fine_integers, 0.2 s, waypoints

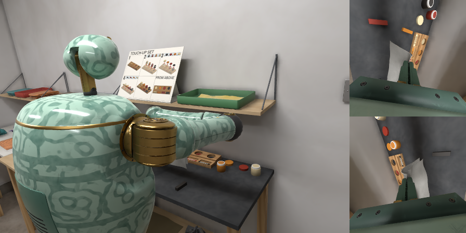R 441 -2 196, 61 0 -80, -80 2 -61, 2. L 438 184 195, 60 0 -80, 80 0 60, 2. Base. Camera -307 -609 613, 74 61 -28, 61 -79 -9
44081,-179,19585,-18308,18584,-6156,222,43785,18350,19461,18526,18442,6206,217,0,0,0

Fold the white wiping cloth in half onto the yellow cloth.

44051,1,19597,-18314,18582,-6196,0,43754,18526,19446,18506,18430,6189,0,21,-2612,2
